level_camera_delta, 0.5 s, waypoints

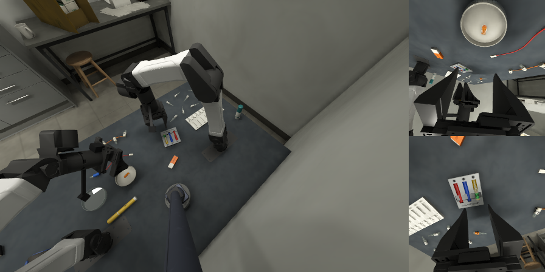R -205 535 345, 1 100 -3, -92 0 -40, 45. L -342 528 172, 32 80 50, -88 5 48, 75. Camera 628, 0 87 49, 100 0 0

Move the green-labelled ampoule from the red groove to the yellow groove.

done
